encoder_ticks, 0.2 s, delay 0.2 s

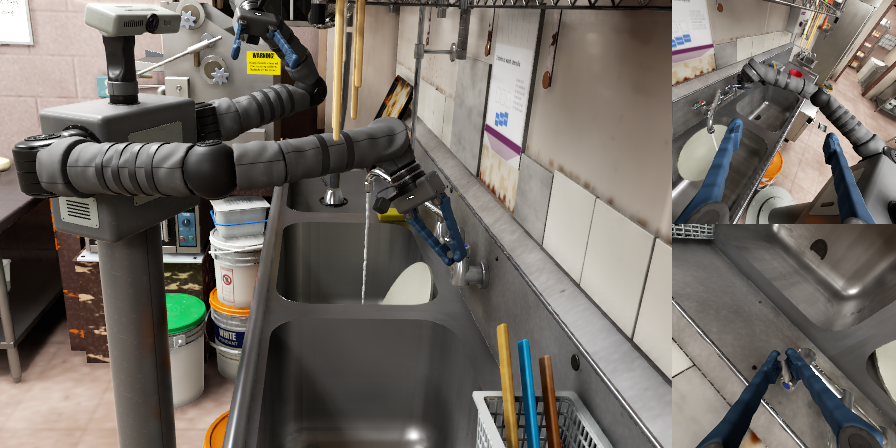R joints 96 2 -89 53 -143 87 136, 787 6 1083, 60 -3 -80, -76 28 -59, 6. L joints 103 61 -19 132 -96 111 16, 280 178 1409, 58 -66 -49, -68 -72 16, 124. Camera 984 -1059 1524, -36 87 -34, 92 40 3
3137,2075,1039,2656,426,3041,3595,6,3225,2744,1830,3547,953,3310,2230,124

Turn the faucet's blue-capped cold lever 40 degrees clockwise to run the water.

3140,2072,1038,2655,425,3047,3599,36,3225,2745,1831,3547,954,3310,2230,124
